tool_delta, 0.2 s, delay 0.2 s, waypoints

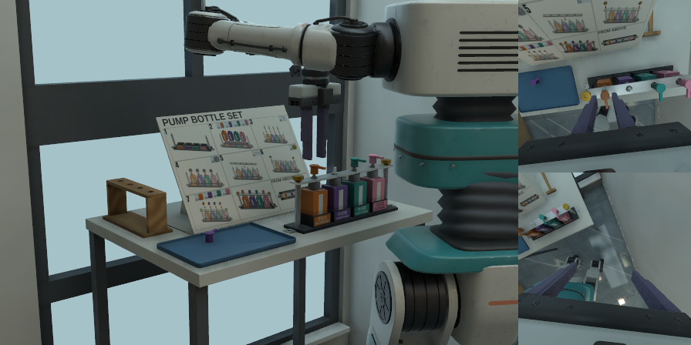R 575 44 1566, 0 100 0, 99 0 12, 128. L 132 284 1563, 0 100 0, 78 0 63, 35. Base. Camera 465, 0 21 98, 100 0 0

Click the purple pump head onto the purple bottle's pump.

R500500500 L503489457500500500500 B500500500
